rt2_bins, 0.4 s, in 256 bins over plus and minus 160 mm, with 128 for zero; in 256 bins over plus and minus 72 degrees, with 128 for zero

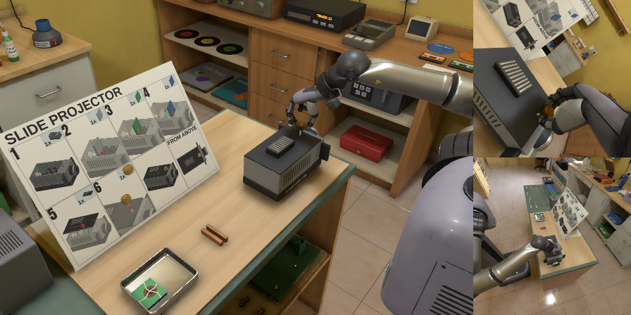R 449 -354 934, 0 0 -100, 100 4 0, 20, tips 13 23 104, 20 55 105, 5 56 105, -8 36 47. Base. Camera 101 423 1483, 45 -65 -62, -82 -57 0

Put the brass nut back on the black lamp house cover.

0 128 128 121 128 128 128 239 128 128 128 128 128 128 128 128 128 128 128 128 128 128 128
